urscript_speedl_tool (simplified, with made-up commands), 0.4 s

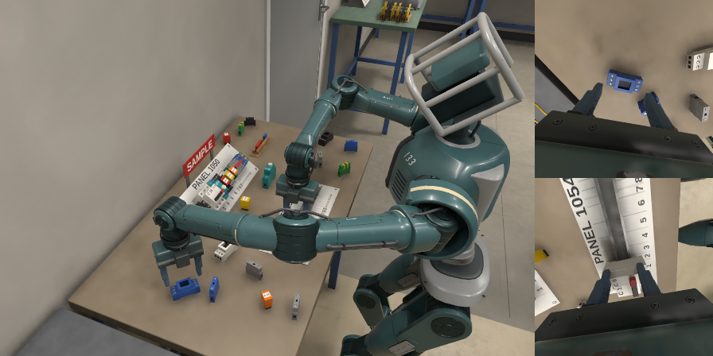R 88 831 915, 1 100 0, 93 0 -36, 44. L -209 840 694, 0 100 -1, 91 0 42, 72. Base. Camera 915, 0 61 79, 100 -1 0

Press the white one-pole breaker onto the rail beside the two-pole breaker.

right: speedl(in_tool([-0.003, 0.000, 0.033, 0.03, 0.00, 0.00]), a=5)
right: rq_move(178)
left: speedl(in_tool([0.000, 0.000, 0.000, 0.00, 0.00, 0.00]), a=5)
left: rq_move(88)
set_base([0.000, 0.000, 0.000])
